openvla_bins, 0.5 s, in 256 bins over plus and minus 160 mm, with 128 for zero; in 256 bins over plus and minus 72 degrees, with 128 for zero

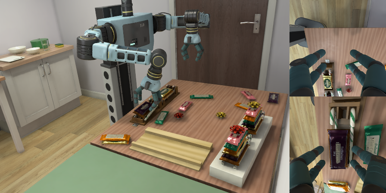R 4 30 1092, -24 84 49, 86 42 -30, 60, tips 18 -38 131, 19 38 131, -19 38 131, -19 -38 131. L 264 -216 1338, 8 91 41, 84 16 -52, 53, tips 18 34 131, 19 -35 131, -19 -35 131, -19 34 131. Base. Camera 544, -8 -91 -41

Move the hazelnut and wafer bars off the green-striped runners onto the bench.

125 134 132 127 131 123 115 128 131 128 128 123 128 128 124 128 128 132 128 128 128 128 128 128 128 121 128 128 128 128 128 128 128 128 128 128 128 128 128 128 128
